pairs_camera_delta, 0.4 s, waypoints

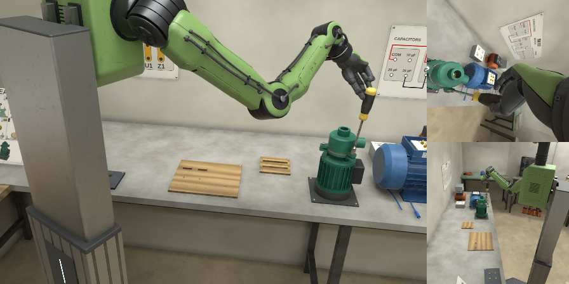R 457 -145 1132, 42 91 -4, 63 -26 73, 33, tips 15 23 124, 23 71 125, 7 71 125, -10 40 66. Base. Camera 767, 2 -89 -46

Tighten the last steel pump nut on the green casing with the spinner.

position x=+1 y=+0 z=-1 rotation rx=+4.3 ry=+5.2 rz=+8.6 grip=-12 thumb thumb_x=+0 thumb_y=+5 thumb_z=+0 index index_x=+0 index_y=-7 index_z=+0 middle middle_x=+0 middle_y=-7 middle_z=+0 ring ring_x=+0 ring_y=+0 ring_z=+0 | base forward=+0 left=+0 turn_left=+0.0
